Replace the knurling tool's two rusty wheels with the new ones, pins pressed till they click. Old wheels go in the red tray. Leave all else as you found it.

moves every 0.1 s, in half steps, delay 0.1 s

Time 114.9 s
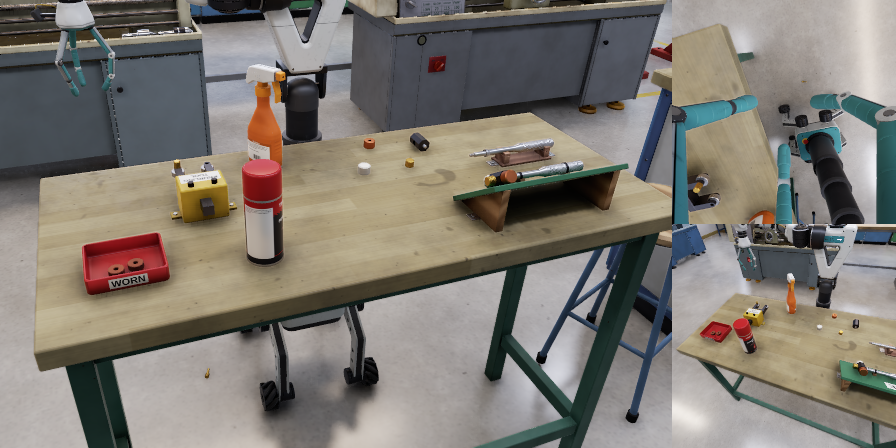C532 R351635617500600500541500591065t500461699i534520700m466519699e344579705

B456500500
B447500500
B441500499
B436500499
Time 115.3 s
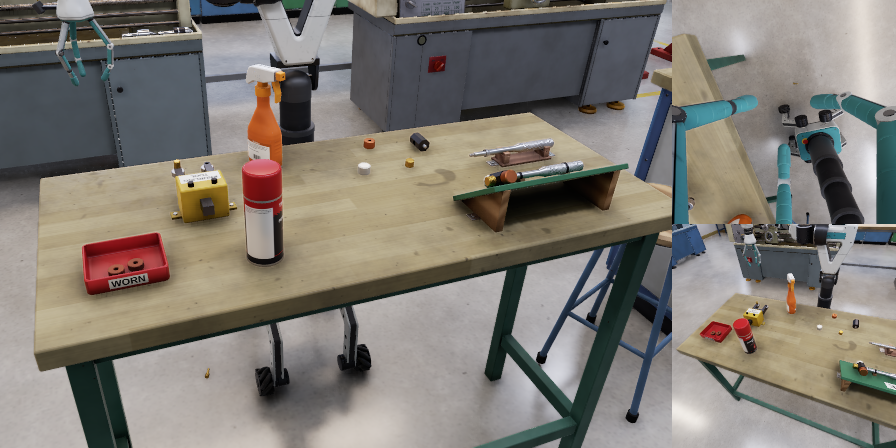C532 R345635635500600500541500591065t500461699i534520700m466519699e339579719

B434500499
B434500500
B437500500
B441500499
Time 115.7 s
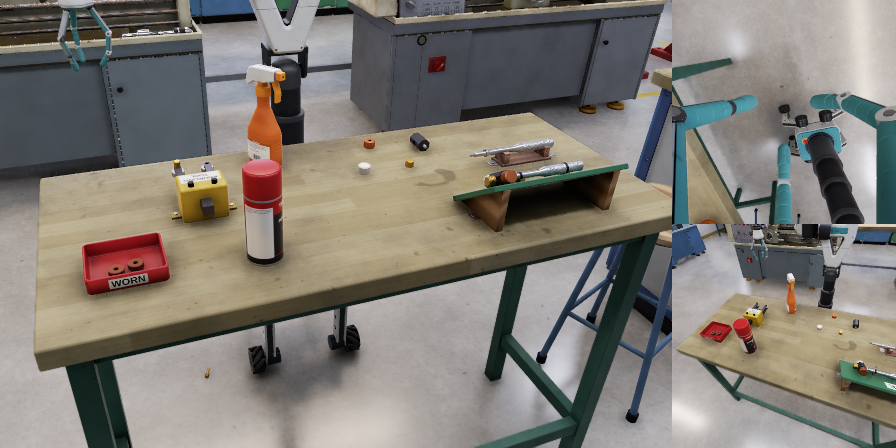C532 R334635665500600500541500591065t500461699i534520700m466519699e327579753

B448500499
B456500499
B466500500
B477500500
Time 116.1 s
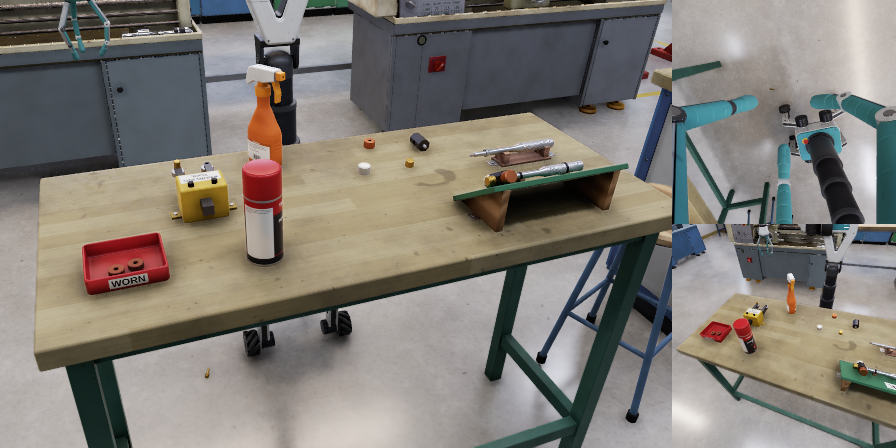C532 R328635683501600500541500591065t500461699i534520700m466519699e322579768

B489500500
R505498496501500502500
R505498496
hold
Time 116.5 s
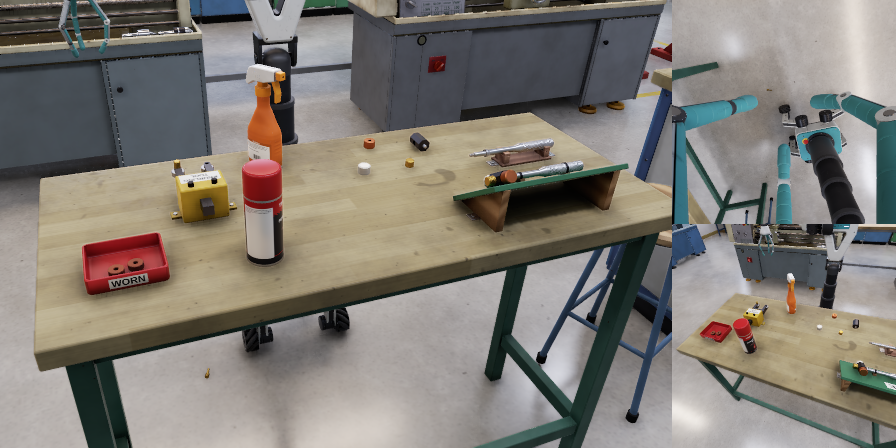C532 R327635686500600500541500591065t500461699i534520700m466519699e320579774

hold
hold
R503498497
R505500491500498500500
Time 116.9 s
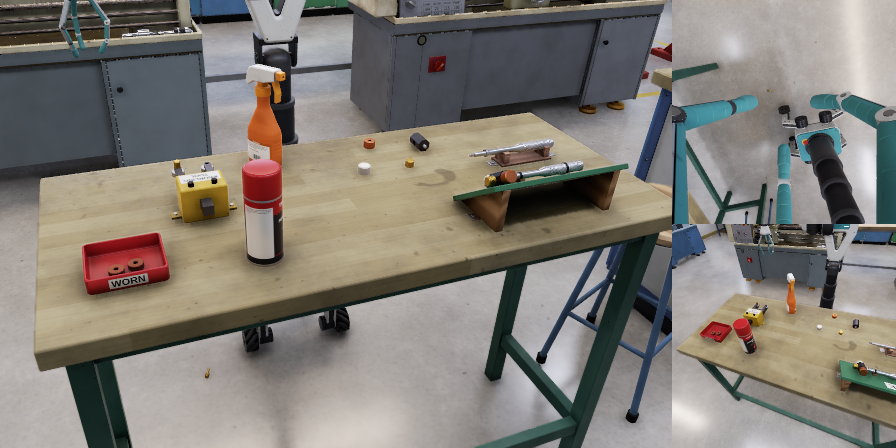C532 R327635686500600500541500591065t500461699i534520700m466519699e320579774

R509504481500496500500e493490481
R512508468501492497500e490478469
R517514455501488497500e488468459
R522522442500486496500e486468445
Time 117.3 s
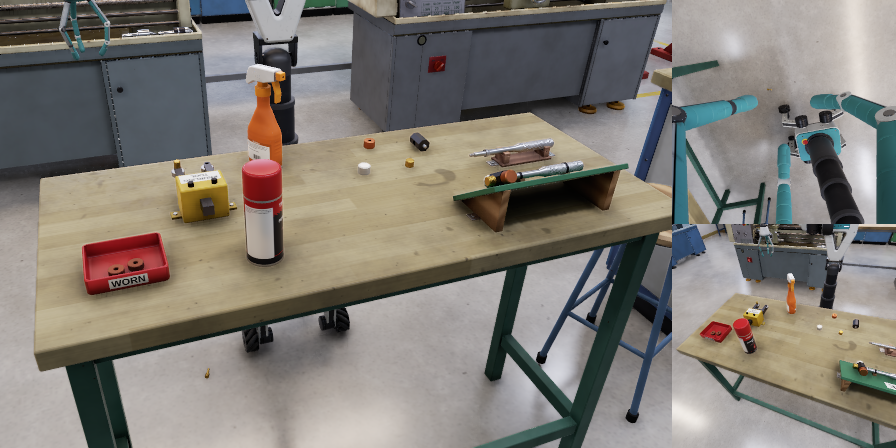C532 R328636682501600500537499593065t500461699i534520700m466519699e319576770

R528532432500482496500e484466432
R536542424501482493500e484466417
R542556419501480493500e486464407
R549572416502480490500e488466398
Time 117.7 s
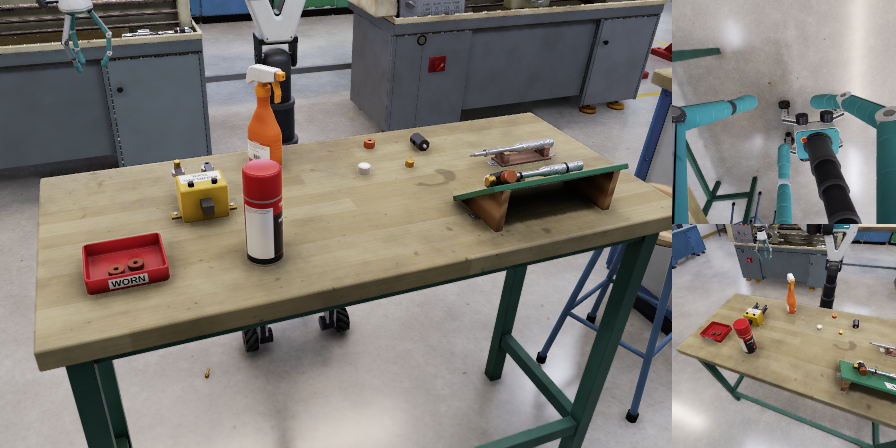C532 R333643670505600502527497596065t500461699i534520700m466519699e316570757

R557588419503480488500e491474390
R563604422502480486500e495484383
R569622431504482485500e498500380
R573638442503484483500e502514380
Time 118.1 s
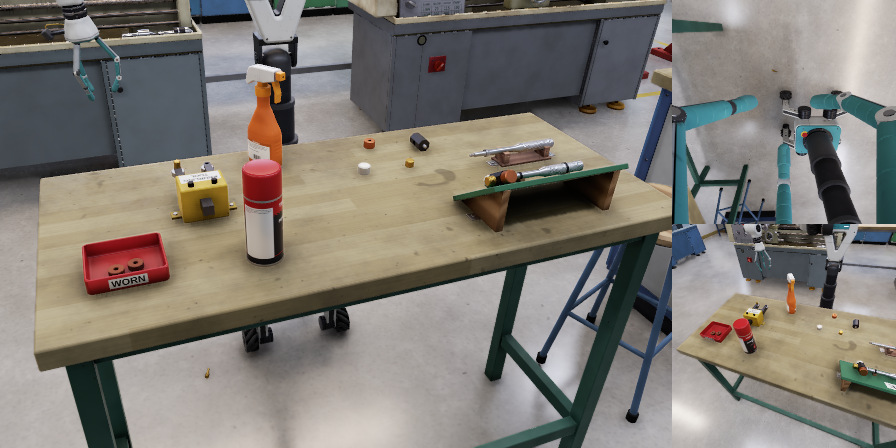C532 R344660657512599505515493599065t500461699i534520700m466519699e315566737

R575652457505486482500e505530381
R574664475505490482500e509544386
R574672493506494484500e512556396
R569676512504496485500e514566410
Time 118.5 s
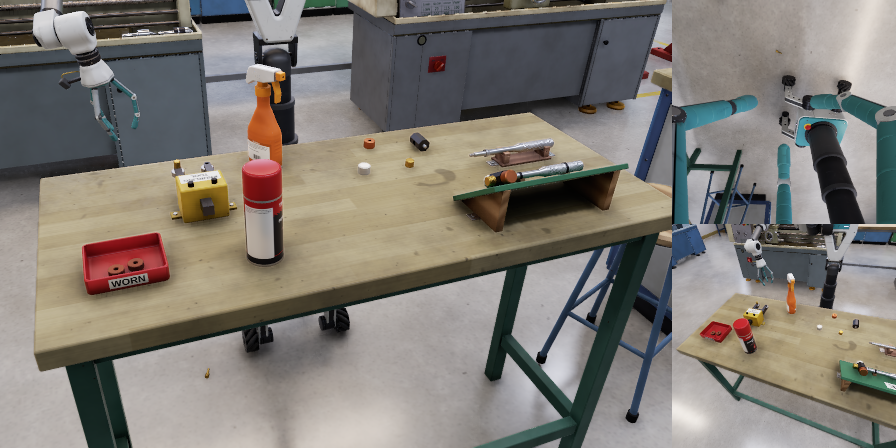C532 R357688651522597511507487599065t500461699i534520700m466519699e316573717

R564676530505498487500e517576422
R557672547506500489500e517582435
R551666563507504490500
R544656572506506493500
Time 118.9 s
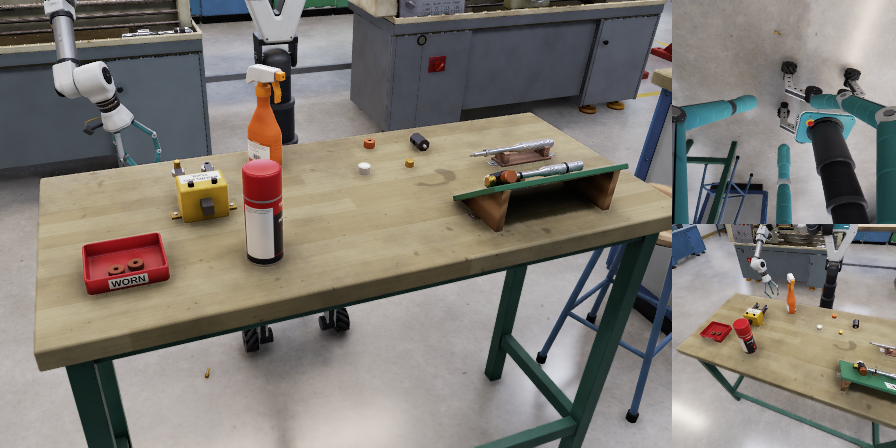C532 R366714656528595515506483598065t500461699i534520700m466519699e318582707

R538642577505506496500
R532626580505504496500
R527608578504504498500
R520590572504504498500e511562499
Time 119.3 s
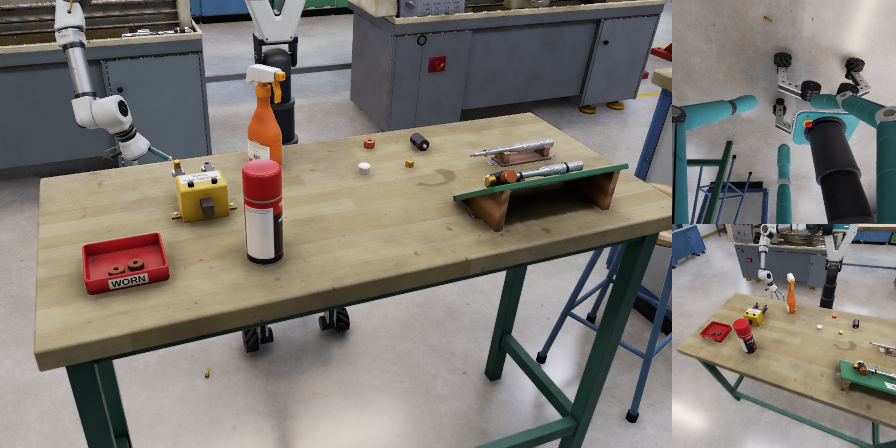C532 R373740670532593518508479597065t500461699i534520700m466519699e322599701

R515570561502506499500
R510552550502504499500
R506532532
R506514517
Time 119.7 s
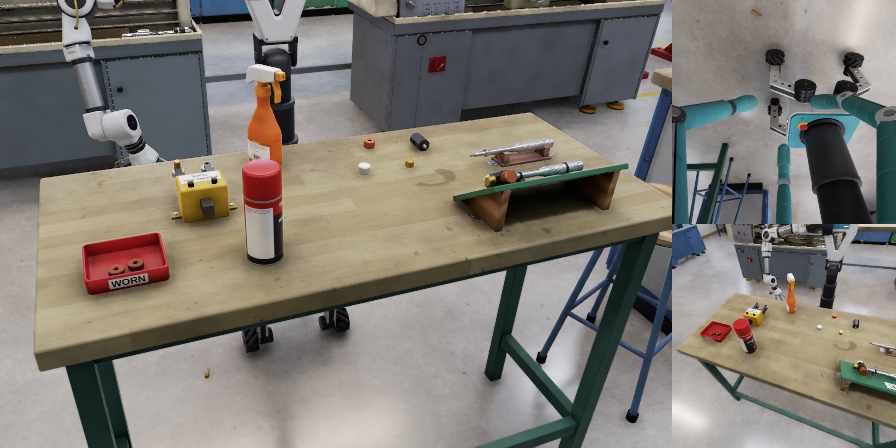C532 R375751679533593518510477597065t500461699i534520700m466519699e323606702

R503504507
hold
hold
hold
hold
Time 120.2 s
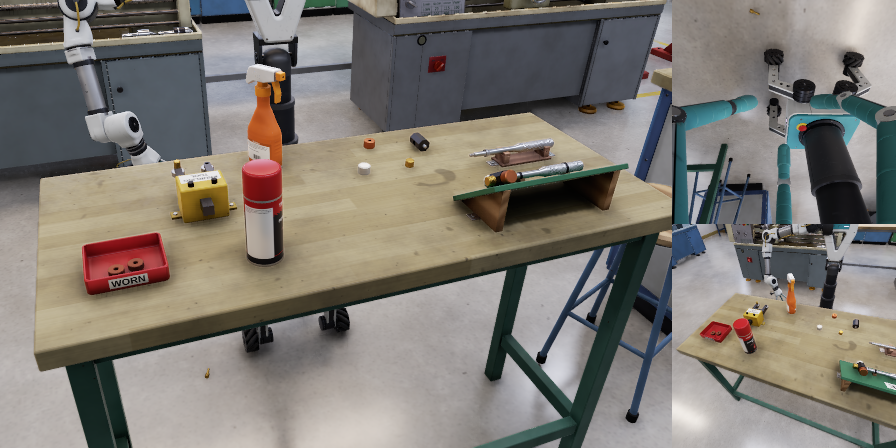C532 R375752680533593518510477597065t500461699i534520700m466519699e323606702

hold
R502496504
R503496505
hold
R502496504
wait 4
R503502501
R501510502e501516502
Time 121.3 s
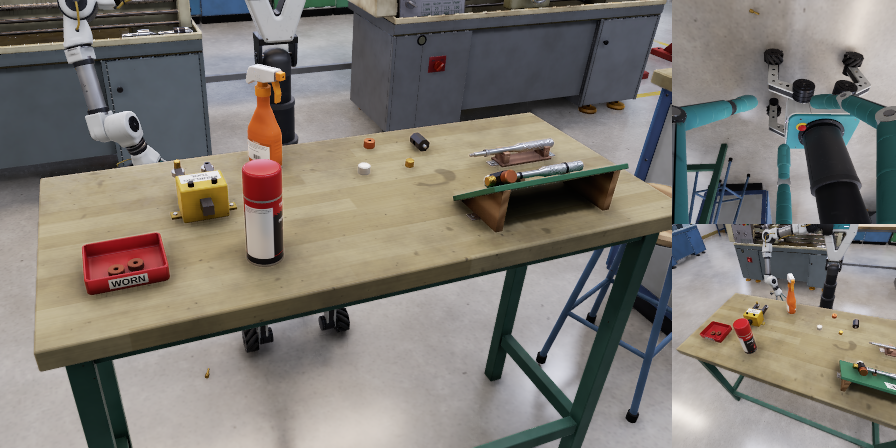C532 R375752680533593518510477597065t500461699i534520700m466519699e323606702

R503518503e499526503
R502526504e499534503
R503532501e499540503
R503540501e499548503
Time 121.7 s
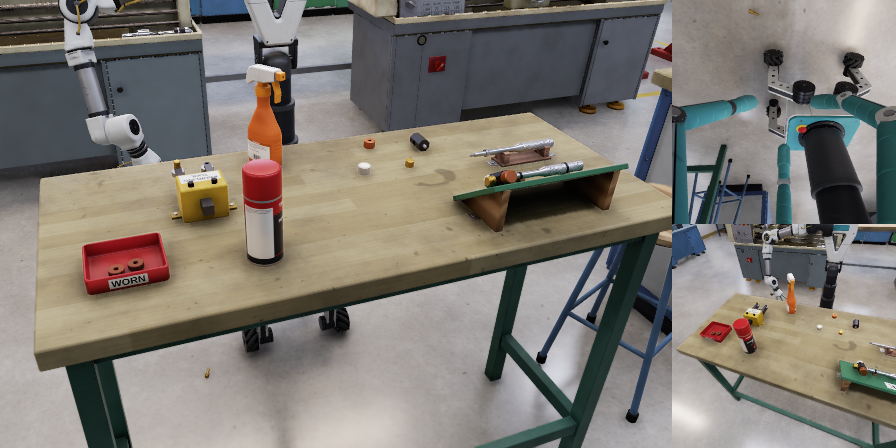C532 R375755681533593518510477597065t500461699i534520700m466519699e323609702

R503550501e501556502
R502556504e503562501
R501558502e503562501
R502556504e502562499
